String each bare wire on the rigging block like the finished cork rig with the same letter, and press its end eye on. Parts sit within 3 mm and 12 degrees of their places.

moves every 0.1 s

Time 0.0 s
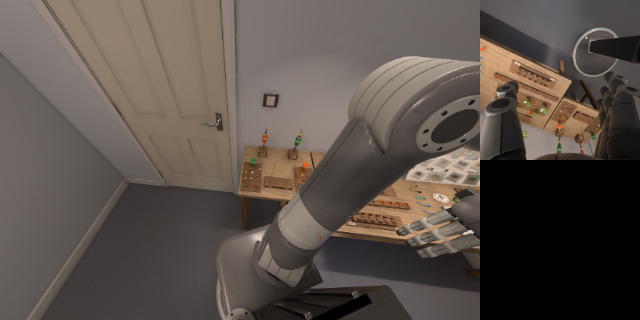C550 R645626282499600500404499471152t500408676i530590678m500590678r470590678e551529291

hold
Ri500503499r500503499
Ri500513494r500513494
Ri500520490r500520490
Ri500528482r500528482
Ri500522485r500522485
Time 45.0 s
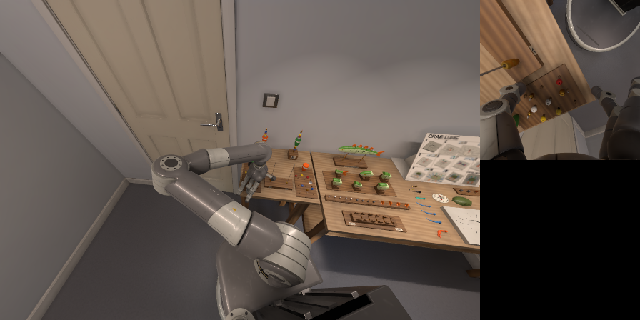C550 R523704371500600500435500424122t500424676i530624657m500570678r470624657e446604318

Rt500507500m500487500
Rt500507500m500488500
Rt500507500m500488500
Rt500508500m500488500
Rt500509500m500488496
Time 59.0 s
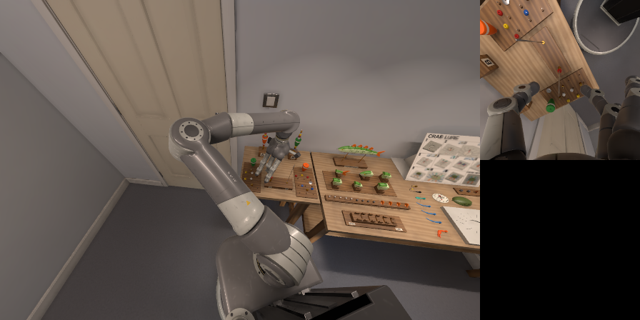C550 R546669379500600499433499426102t500436681i530621660m500561682r470616665e464578328

Rr500510491
Rt500488496m500513497r500505496
Rt500493498r500503497
R500499500t500500498m500500498r500502498
R501491500t500510499m500490499
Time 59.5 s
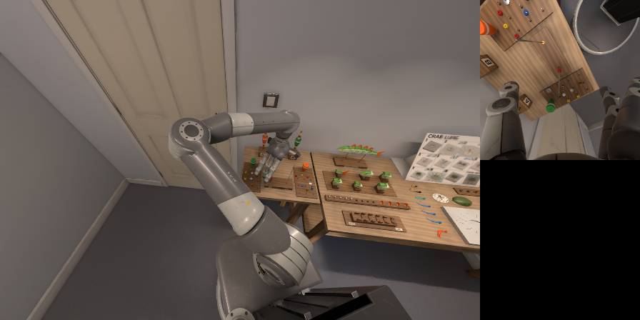C550 R546669379500600499433499426152t500409677i530625657m500589679r470624657e464578328

R500482501m500489499
R494473504t500510499m500489500
R486469508500501500500t500508499m500489500
R475480514500503500500t500508500m500488500
R469497519500505500500t500507500m500489500
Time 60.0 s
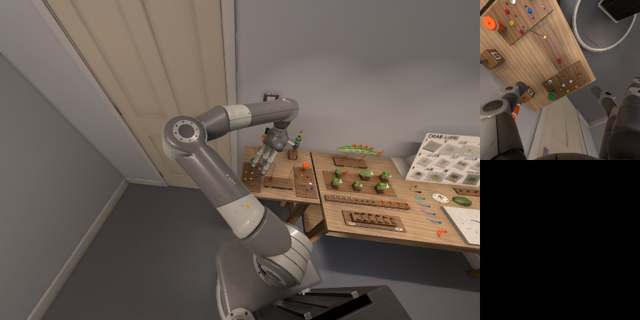C550 R540656383500600500431500427122t500424676i530625657m500570678r470624657e462573323

R471516518499504500500t500507500m500489500
R476529513499503500500t500507500m500488500
R481535511t500507500m500488500
R484538511501501500500t500508500m500488500
R485540511t500509500m500488500
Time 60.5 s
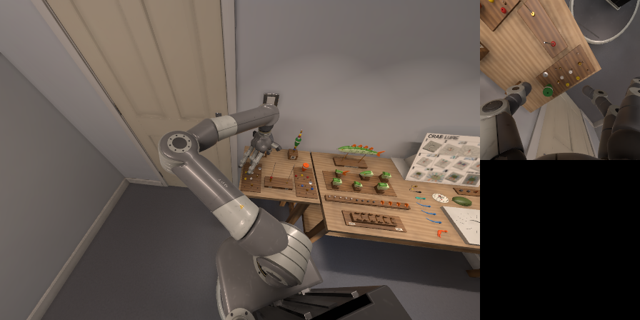C550 R527671391500600499428500431095t500434676i530625657m500552678r470624657e455587324

R484540510t500509500m500488500
R485539509501500501500t500510500m500488500
R488539508t500510500m500488500
R492539506t500509500m500488500
R495539503t500509500m500488500
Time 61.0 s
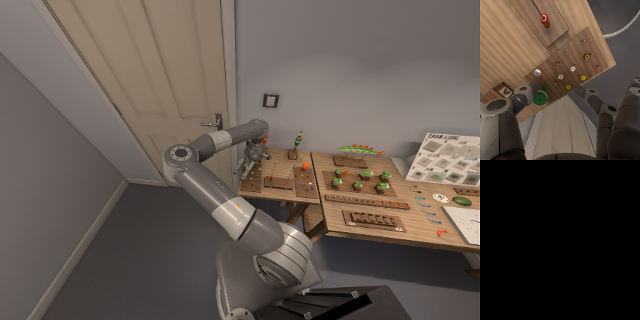C550 R520693396500600499427499431065t500447676i530625657m500535678r470624657e452603327

R498533500t500511500m500487500
R500523500t500511500m500494500
R500511500t500512500m500494500
Rt500513500m500496500
R500500499t500513499
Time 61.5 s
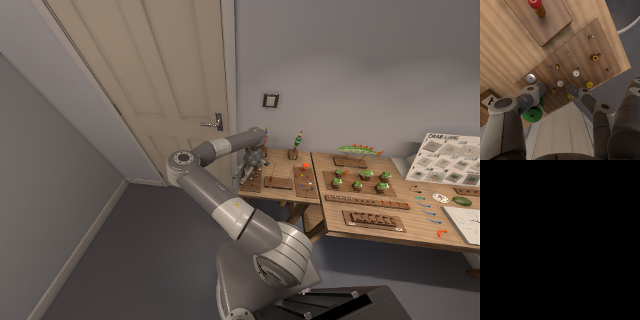C550 R519704396500600500427499431038t500462677i530625657m500523678r470624657e452610328

Rt500514499
Rt500503499m500497499
Rt500502499i500497502m500495498r500495504
Rt500505500i500500499m500501500r500500499
Rt500504499i500500499m500497499r500501500
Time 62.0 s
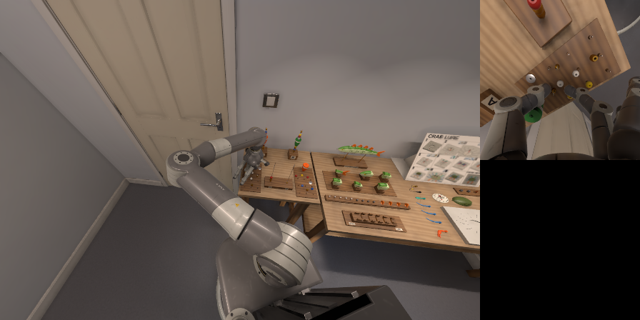C550 R519704396500600500427500431024t500471676i530622659m500518677r470622659e452610328

R499501499t500512496i500497503m500485494r500497502
Rt500519492i500495504m500471486r500495504
R500502499t500501500i500501500m500501500r500501499
R500505500t500496503i500504497m500516506r500504497
R501509500r500504497
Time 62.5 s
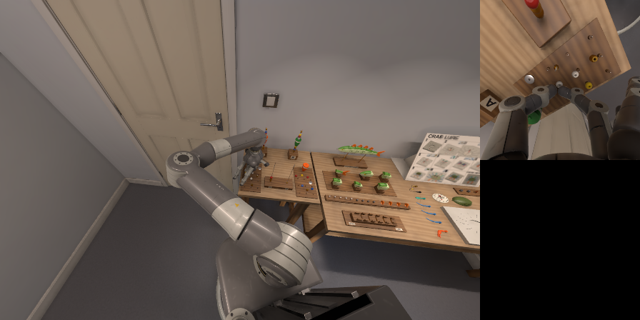C550 R519704395500600500427500431001t500482673i530622659m500506672r470621659e451610328

R501510500r500502498
R501510500
R500508500
R499506500
hold
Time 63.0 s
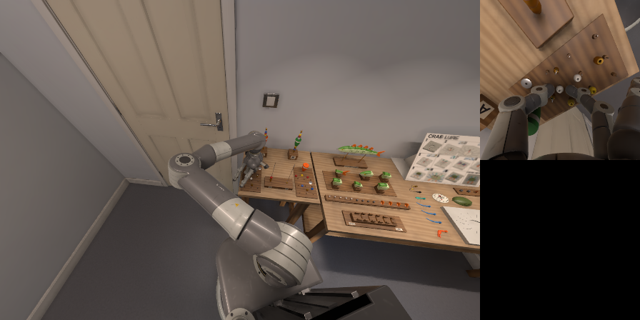C550 R519710395500600500427499431020t500477675i530625657m500521678r470624657e452614328

R500501500
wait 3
Rt500504500m500496500
hold
Rm500496500
Rt500504500m500495500
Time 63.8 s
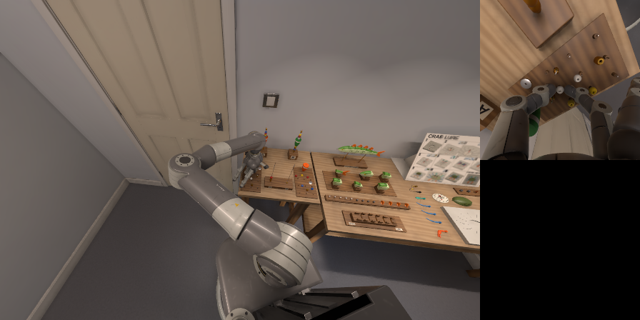C550 R519710396500600500427500431014t500480675i530625657m500518678r470624657e452614328

Rt500504500
Rt500499500m500499500
Rt500502499i500498502m500495498r500499502
Ri500494505r500496503
Rt500505499i500492507m500494498r500493506
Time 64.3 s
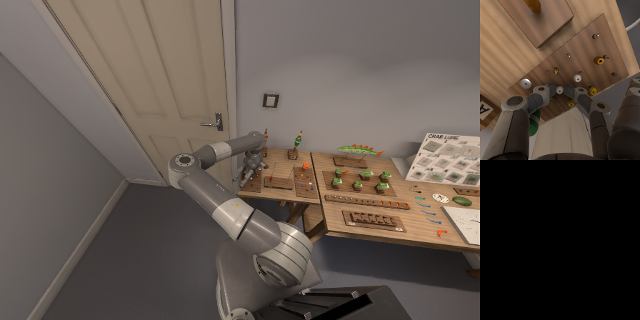C550 R519710396500600500427500431012t500481676i530624658m500516678r470625657e452614328

Ri500493506r500491508
Ri500493505r500496503
Rt500504499i500496503r500499500
Rr500499500
R500499500i500496503r500496503
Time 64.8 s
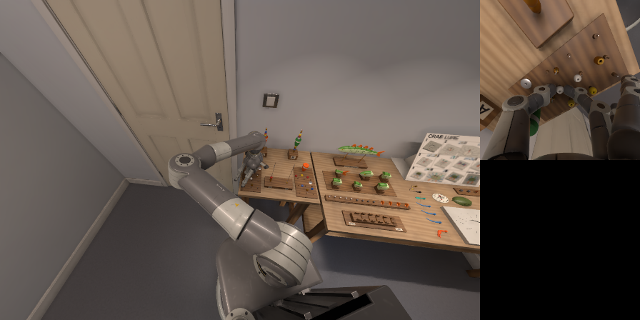C550 R519710396500600500427500431011t500482676i530614666m500516678r470614666e451614328

R500497500i500496502r500493505
R500494500e499500499
R500492500i500498501r500498501
R500489500i500496503r500499500
R499485500
